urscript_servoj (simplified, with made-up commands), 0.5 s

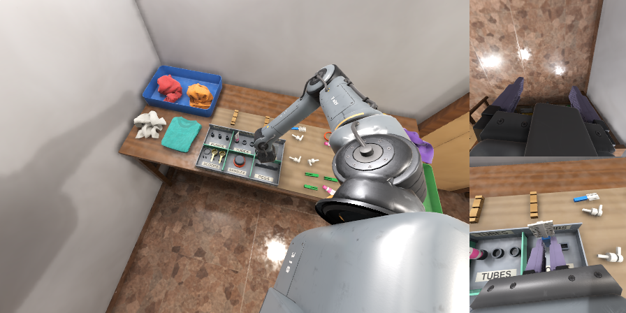R joints 45 67 -106 98 -53 -66 16, 260 -559 95, 12 -70 -70, -95 -29 12, 14. L joints -17 9 12 118 43 -107 39, 300 400 179, 0 0 -100, 100 0 0, 94. Torso joints 619. Base. Camera 190 -53 930, 21 -38 -90, -87 -48 0
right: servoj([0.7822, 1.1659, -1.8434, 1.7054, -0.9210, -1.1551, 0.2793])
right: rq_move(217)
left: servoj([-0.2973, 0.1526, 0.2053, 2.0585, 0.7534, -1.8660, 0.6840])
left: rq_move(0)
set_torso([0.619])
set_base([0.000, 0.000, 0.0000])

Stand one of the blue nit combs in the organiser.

right: servoj([0.7642, 1.1034, -1.8900, 1.6448, -0.7655, -1.2325, 0.3114])
right: rq_move(233)
left: servoj([-0.2968, 0.1511, 0.2056, 2.0575, 0.7537, -1.8650, 0.6828])
